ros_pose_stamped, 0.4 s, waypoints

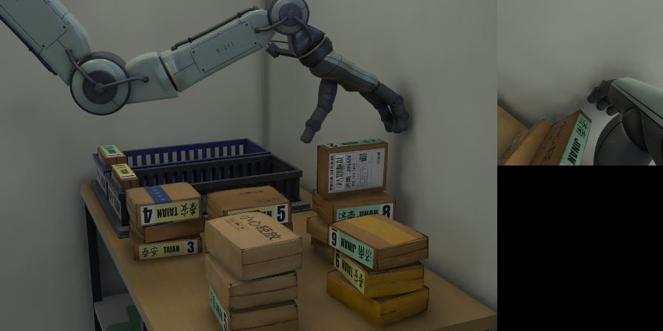R 735 -240 227, -1 -17 -99, 99 -14 1, 115, tips 20 -34 135, 28 146 135, 5 146 136, -16 146 131. Base. Camera -22 -1221 521, 46 84 -27, 88 -48 -1
pose: {position: {x: 0.7355, y: -0.2399, z: 0.2266}, orientation: {x: 0.752, y: 0.653, z: -0.062, w: 0.060}}
gripper: {position: 0.1152}
thumb: {thumb_x: 0.0196, thumb_y: -0.0343, thumb_z: 0.1354}
index: {index_x: 0.0276, index_y: 0.1460, index_z: 0.1347}
middle: {middle_x: 0.0048, middle_y: 0.1463, middle_z: 0.1358}
ring: {ring_x: -0.0164, ring_y: 0.1462, ring_z: 0.1313}
base: {forward: 0.0000, left: 0.0000, turn_left: 0.000}

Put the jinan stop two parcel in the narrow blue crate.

pose: {position: {x: 0.7357, y: -0.2401, z: 0.2061}, orientation: {x: 0.752, y: 0.653, z: -0.062, w: 0.060}}
thumb: {thumb_x: 0.0196, thumb_y: -0.0344, thumb_z: 0.1354}
middle: {middle_x: 0.0048, middle_y: 0.1463, middle_z: 0.1357}
ring: {ring_x: -0.0164, ring_y: 0.1463, ring_z: 0.1313}
base: {forward: -0.0001, left: 0.0000, turn_left: 0.000}
